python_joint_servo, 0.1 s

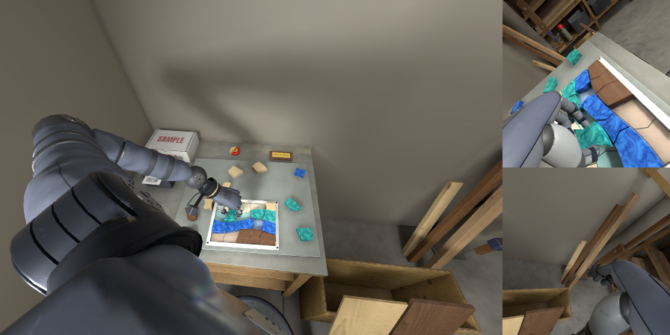R joints 52 73 -25 118 -109 90 -146, 487 -363 438, 0 0 -100, 100 0 0, 96, tips 15 -12 123, 21 106 124, 4 106 125, -13 107 122, -28 104 102. L joints 13 81 -64 110 102 -17 -59, 321 325 54, 0 -1 -100, -53 85 0, 13, tips 15 -27 123, 16 -66 125, 7 -45 62, -10 -42 56, -22 -42 51. Torso joints 829. Head 40 50. Camera 109 49 736, 49 41 -77, 64 -77 0
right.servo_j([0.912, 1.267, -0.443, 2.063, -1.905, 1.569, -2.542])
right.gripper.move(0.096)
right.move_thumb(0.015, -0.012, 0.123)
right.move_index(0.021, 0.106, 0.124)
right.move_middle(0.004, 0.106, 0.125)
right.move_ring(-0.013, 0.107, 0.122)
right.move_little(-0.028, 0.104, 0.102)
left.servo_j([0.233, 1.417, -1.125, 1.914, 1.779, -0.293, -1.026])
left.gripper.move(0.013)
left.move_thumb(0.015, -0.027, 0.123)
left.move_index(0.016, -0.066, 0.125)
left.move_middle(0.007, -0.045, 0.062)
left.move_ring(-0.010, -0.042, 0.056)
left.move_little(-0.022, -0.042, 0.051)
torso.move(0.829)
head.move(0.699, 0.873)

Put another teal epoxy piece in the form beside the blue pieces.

left.servo_j([0.230, 1.413, -1.122, 1.905, 1.793, -0.295, -1.043])
left.gripper.move(0.000)
left.move_thumb(0.017, -0.044, 0.118)
left.move_index(0.018, -0.050, 0.120)
left.move_ring(-0.011, -0.042, 0.056)
